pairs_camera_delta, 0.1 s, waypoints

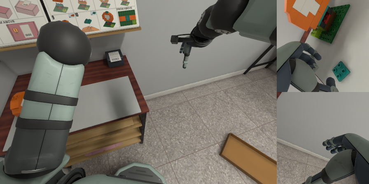R 183 -139 477, 0 61 79, 14 -78 60, 81, tips 13 -10 103, 18 89 104, 3 90 105, -11 90 102. L -415 150 568, 1 63 78, 100 3 -3, 28, tips 13 -11 90, 13 -68 91, 5 -37 62, -9 -34 56. Base. Camera 1398, 0 -61 -79

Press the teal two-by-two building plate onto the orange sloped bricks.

R: position x=+0 y=+0 z=+1 | L: position x=+0 y=+1 z=-1 rotation rx=+0.0 ry=-0.6 rz=-0.6 grip=-1 thumb thumb_x=+0 thumb_y=+0 thumb_z=-1 index index_x=+0 index_y=+0 index_z=+0 middle middle_x=+0 middle_y=+0 middle_z=-1 ring ring_x=+0 ring_y=+0 ring_z=+0 | base forward=+0 left=+0 turn_left=-0.1
